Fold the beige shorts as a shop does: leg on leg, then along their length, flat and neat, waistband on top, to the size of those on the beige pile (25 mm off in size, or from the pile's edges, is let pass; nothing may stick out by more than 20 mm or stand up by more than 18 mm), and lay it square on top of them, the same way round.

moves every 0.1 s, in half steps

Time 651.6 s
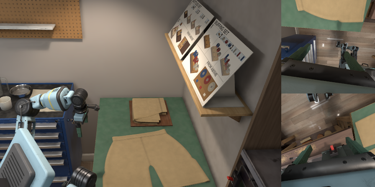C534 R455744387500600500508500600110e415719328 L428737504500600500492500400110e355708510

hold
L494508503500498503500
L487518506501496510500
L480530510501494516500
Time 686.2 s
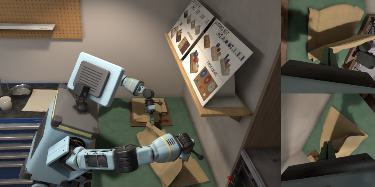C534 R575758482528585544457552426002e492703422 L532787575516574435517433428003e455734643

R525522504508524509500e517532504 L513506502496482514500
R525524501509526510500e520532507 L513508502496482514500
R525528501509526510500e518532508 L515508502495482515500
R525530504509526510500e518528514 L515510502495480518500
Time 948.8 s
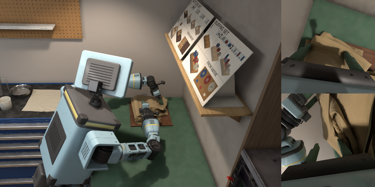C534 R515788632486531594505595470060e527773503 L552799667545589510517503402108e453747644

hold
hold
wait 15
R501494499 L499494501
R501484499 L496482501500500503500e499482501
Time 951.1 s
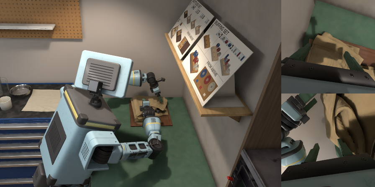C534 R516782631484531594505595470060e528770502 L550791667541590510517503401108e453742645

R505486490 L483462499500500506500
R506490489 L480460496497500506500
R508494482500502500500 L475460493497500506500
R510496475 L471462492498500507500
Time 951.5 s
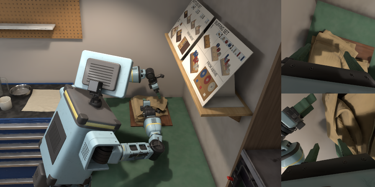C534 R517780627485531594505595469060e530770500 L545783666537592509517502401108e450738647

R511496468500504500500 L468460491498500507500
R513496464e514504465 L465460488498500507500
R513498461500504500500e515502462 L461464487498500507500e472474514
R513498461500504500500 L460464485498500507500
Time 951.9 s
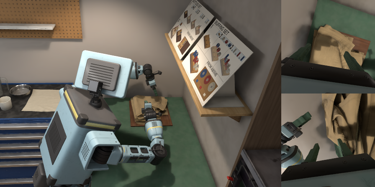C534 R520779619488531594504595469060e533771492 L538774663533594507516502401108e445733650

R512500462500504500500 L457464485498500507500
R512500465 L455468484497500508500
R513500467500502500500 L457466482497500508500
R511504468500504500500 L458468481498500507500
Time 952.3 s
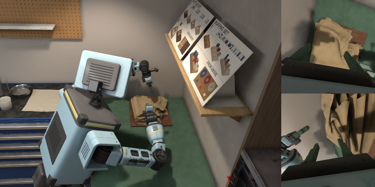C534 R523779612491531595503595469060e534773484 L528766659528596506516501401108e439729653

R511506471 L461470481498500507500
R511506471500504500500 L461472481498500507500
R510508472e503504470 L464474481498500507500
R510510475500502500500e504502472 L464476481498500507500
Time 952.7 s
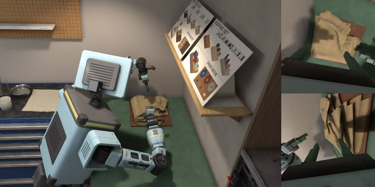C534 R525781605493531595503595469060e534775478 L520760655523597505516501401108e434727655

R511508476500502500500e501504475 L468478483497500506500
R508512476499504501500e500508476 L470480484497500506500
R508510479 L472480485498500504500
R507510480500502500500 L475484485500500506500
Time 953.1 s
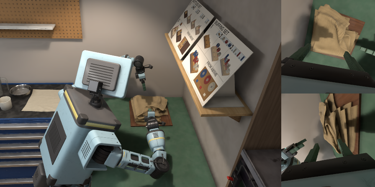C534 R527783600495531595502595469060e535776472 L513756651520598503516500401108e430725656

R506506483 L478484488
R506508486500502500500 L481488491498500504500
R503504492 L487492495
hold
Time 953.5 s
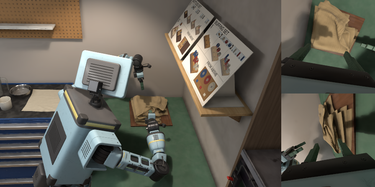C534 R528784598496531595501595469060e534778469 L510753650518598503516500401108e429724656

hold
hold
hold
R508500503
R515502508500502500500
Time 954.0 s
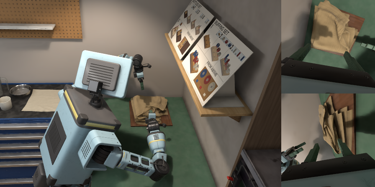C534 R529784598496531595501595469060e534777469 L510753650518598503516500401108e429724656

R521502511500504500500
R525502513499504501500
R526500514497504500500
R526502517499504499500e505486517
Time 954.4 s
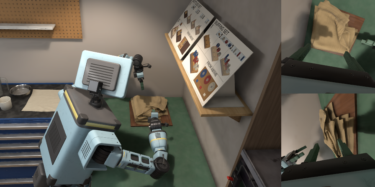C534 R534784601499532595500595468060e535776472 L510753650517598503516500401108e429724656

R527502518497504500500
R529502520497504500500
R529504523497504500500
R526504525497504500500
